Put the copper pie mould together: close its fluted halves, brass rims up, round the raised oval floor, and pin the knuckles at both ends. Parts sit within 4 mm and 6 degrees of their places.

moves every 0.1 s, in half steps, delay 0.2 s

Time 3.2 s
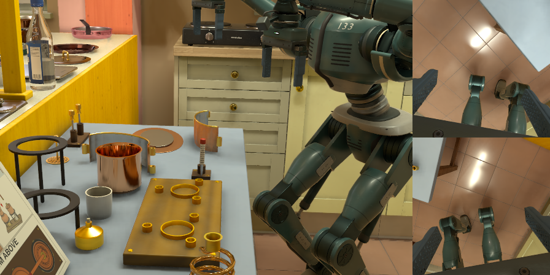C518 R503550641500600500448500585110e516508713 L549566566500600499448501585110e618523540

hold
B502500504
B508499514
B517497528
B525496543
B532495555
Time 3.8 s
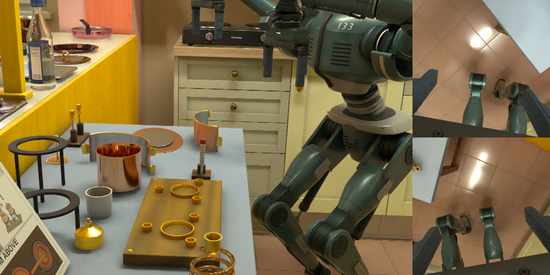C518 R501550635500600500444500583110e511508708 L550565562500600499445501583110e620523539

B537495564
B541495570
B543495574
B544495576
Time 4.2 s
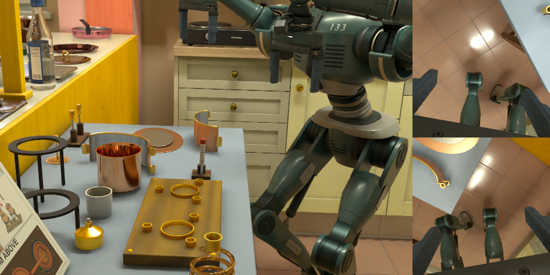C518 R494550607500600500430500572110e491508681 L556565544500600499430501572110e629523534

B543495574
B540495569
B535495561
B529496551
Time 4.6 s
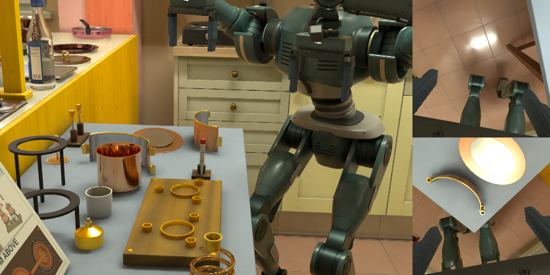C518 R493550572500600501416500555110e474508644 L567566525500600499416501555110e641523530

B522497539
B515498526
B507498512
hold
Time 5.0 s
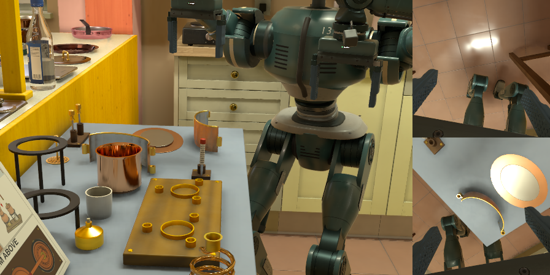C518 R496550553500600501410499544110e468508621 L575566515500600499410500544110e648523530

hold
hold
hold
hold
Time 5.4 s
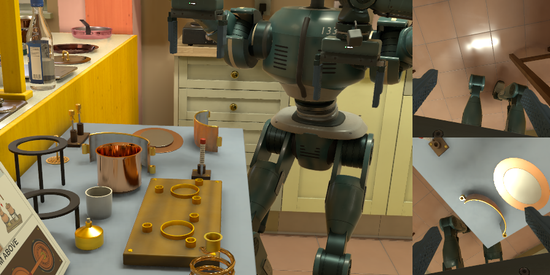C518 R496550553500600500410500544110e468508621 L576566515500600499410501544110e648523530

hold
R495504496500508500500
R488506492500516500497
R481510487500526500500
R478514484500532500500
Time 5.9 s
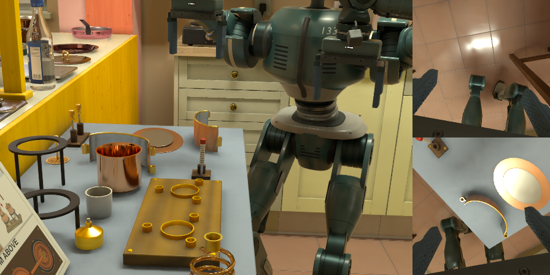C518 R495551552500600500413500549107e468508621 L576565515500600499410501544110e648523530

R474516483500536500500
R474516483500538500497
R472514482500540500500
R472516482500540500500
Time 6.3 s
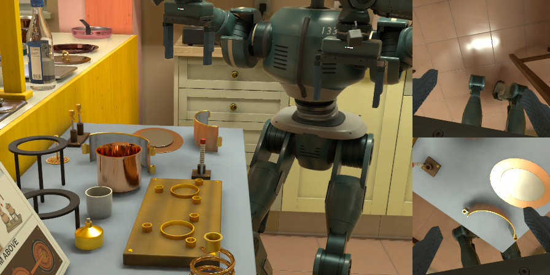C518 R490554548500600501428500569104e468509619 L576565515500600499410501544110e648523530

R472516482498538499500e504498495
R472516482498538499496
R474514483500538500500
R475516481500538500500
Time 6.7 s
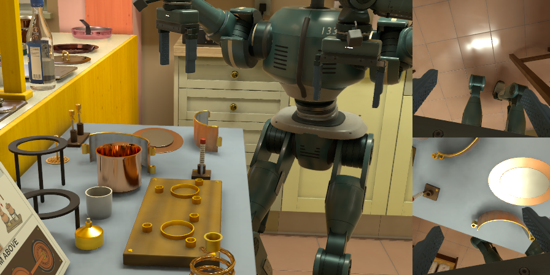C518 R484557545500600500451500587100e468509618 L576566515500600499410501544110e648523530

R473516480499540502500
R472514482499540502496
R472516482500538500500
R472516482498538499500
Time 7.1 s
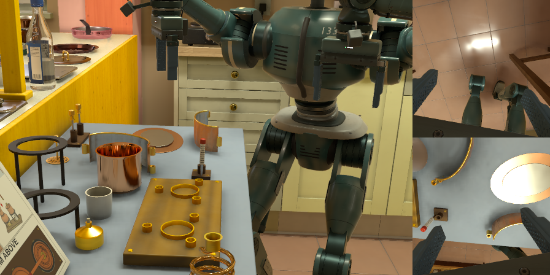C518 R479561541500600500478500598096e469511615 L576565515500600499410501544110e648523530

R473518480498538499500
R475520481500538500496
R472524482500538500500
R472526482500538500500
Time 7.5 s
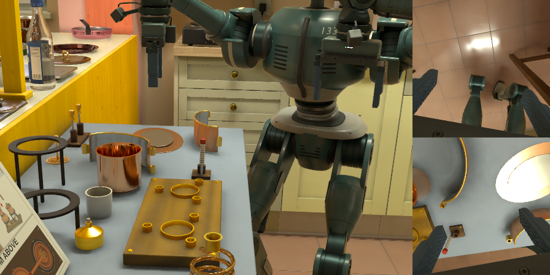C518 R473565537500600500507500600092e469513612 L576565515500600499410501544110e648523530

R474530483500536500500
R480532485499532502500e505508487
R484534490499522502500e501508492
R489530494498512499497e498508495
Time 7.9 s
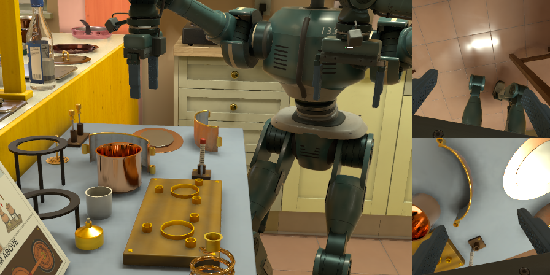C518 R468571533500600500533500595092e470516608 L576566515500600499410501544110e648523530

R495520496500506500497e497510497
R500508500500502500500e498502499
hold
R500498500
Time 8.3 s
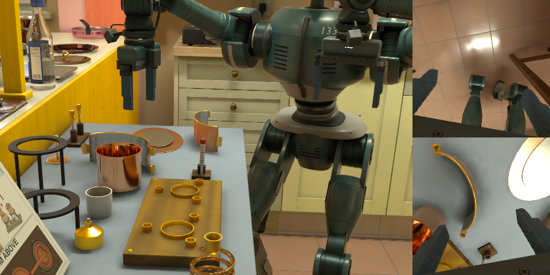C518 R466576532500600500538500592089e469517608 L576565515500600499410501544110e648523530

hold
hold
hold
R489518501500500500482
R478536501500500500460
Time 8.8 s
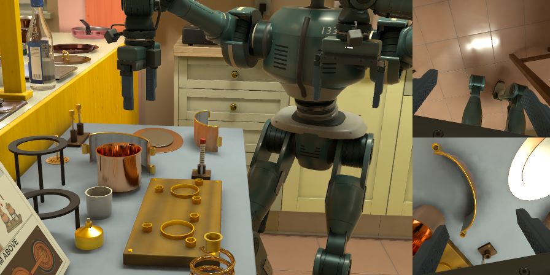C518 R466575532500600500538500592089e469517608 L576566515500600499410501544110e648523530

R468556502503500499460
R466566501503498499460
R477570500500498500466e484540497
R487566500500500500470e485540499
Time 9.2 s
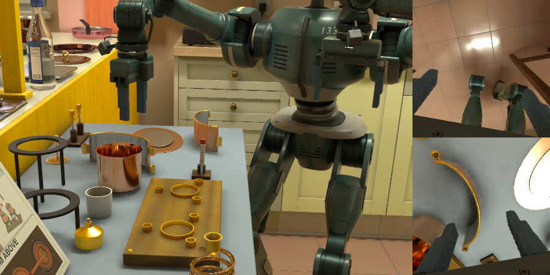C518 R461586533501600501538499593056e467523607 L576566515500600499410501544110e648523530

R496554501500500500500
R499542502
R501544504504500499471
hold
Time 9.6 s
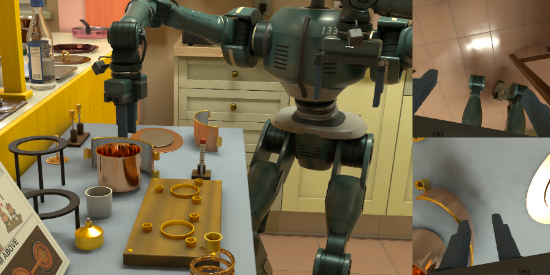C518 R459593532500600498538502593026e465528607 L576565515500600499410501544110e647522530

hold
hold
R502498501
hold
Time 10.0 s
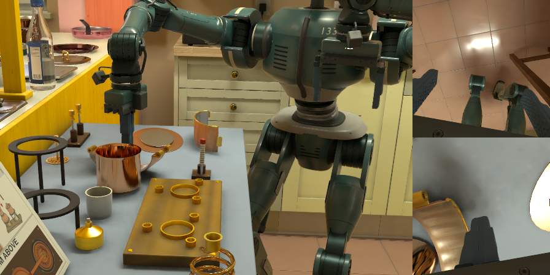C518 R459599533501600501538499593000e465530606 L575566514501600499410501544110e647523530

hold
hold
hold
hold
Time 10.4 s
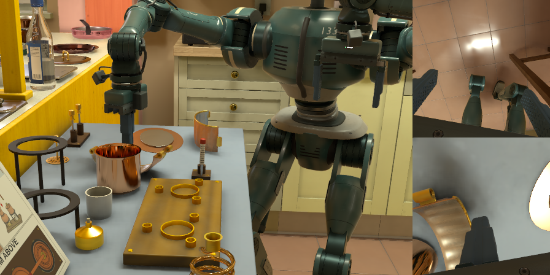C518 R459599533501600501538499593000e465530606 L576565515500600499410501544110e648523530

R497496501499492504500
R496494505499486510510
R493492508497478514507
R490490509494472517507
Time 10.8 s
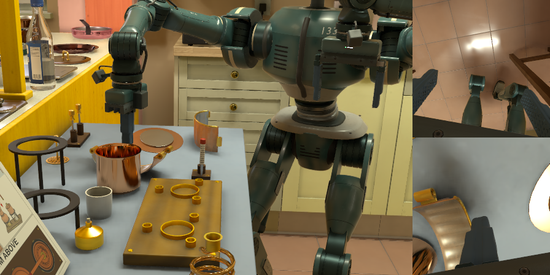C518 R459598533497600501533500594002e465529607 L576565515500600499410501544110e647523530

R489488509493470519500
R490488509493468519504
R490488509493466519500
R491490507492466518504e480502533
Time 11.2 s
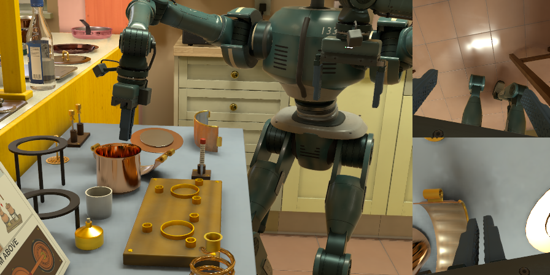C518 R457596535485599494511508599012e463525612 L576565515500600499410501544110e648523530

R492490506490468518500e479506535
R490490503488468517504
R492490504488466515500
R492492504488466515505
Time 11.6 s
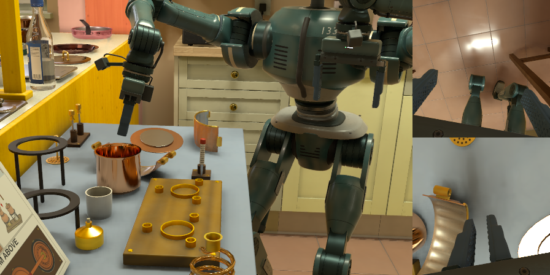C518 R455593536475595481485515598020e459525620 L576566515500600499410501544110e648523530

R492492504487466514500
R493492502485466514504
R496492501485466512500
R496494501485466512505
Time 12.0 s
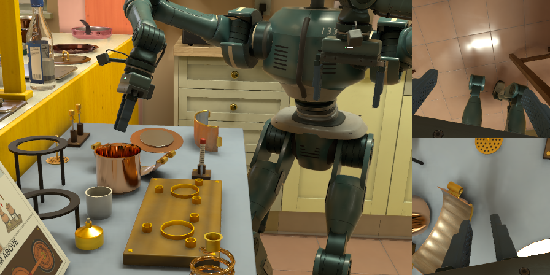C518 R453591537471589465459521589029e455526628 L576565515500600499410501544110e648523530

R496494501485466512500
R496494501484466509505
R496494499484466509500
R498494499485466507505e485534543
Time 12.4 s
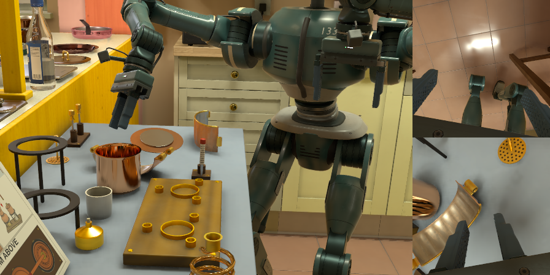C518 R452589537475582449436526573039e452529638 L576565515500600499410501544110e648523530

R498494499483466507500
R496496499483466507504
R498496499483468507500
R501496498486470504500
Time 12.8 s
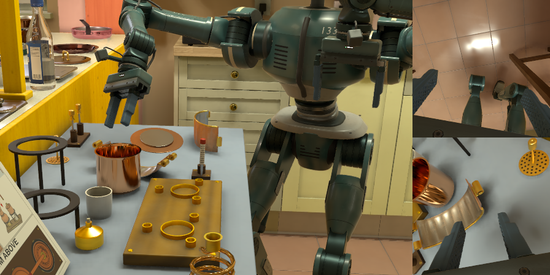C518 R452588537485574434419529551048e450536647 L576565515500600499410501544110e648523530

R500498500489476502500
R498498499491484501500
hold
R500500500500498500503
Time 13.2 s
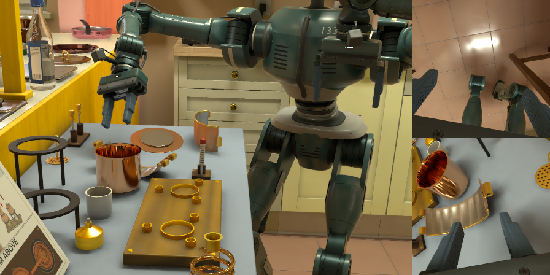C518 R452588537496567426411531533048e449539651 L576566515500600499410501544110e648523530

hold
hold
hold
hold
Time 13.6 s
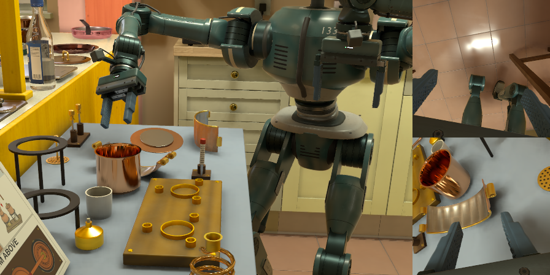C518 R452588537497567426410531532051e449539652 L576565515500600499410501544110e648523530

hold
hold
hold
hold
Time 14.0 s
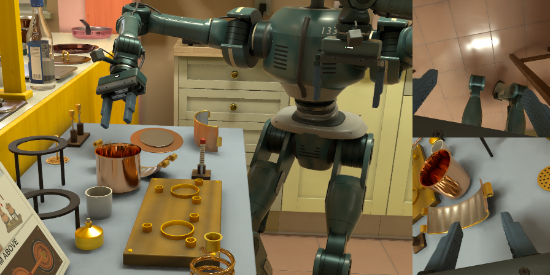C518 R452588537497567426410531532051e449539652 L576565515500600499410501544110e648523530

hold
hold
hold
hold
